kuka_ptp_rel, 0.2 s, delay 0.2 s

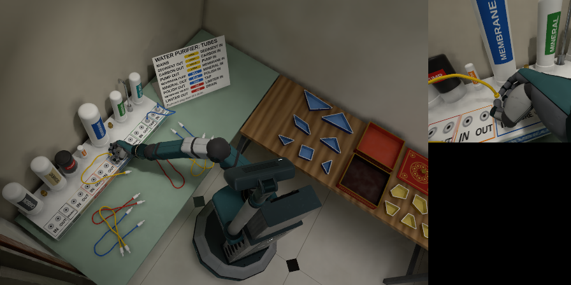R joints -52 37 96 -15 67, 474 596 85, -8 81 -59, 100 9 -1, 0, tips 18 33 107, 18 58 109, 6 34 91. Torso joints 480. Base. Camera -260 534 1580, 38 -26 -89, -37 -92 11

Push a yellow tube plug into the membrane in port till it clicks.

PTP_REL {A1 -0.12, A2 0.76, A3 0.06, A4 -1.04, A5 -0.30}
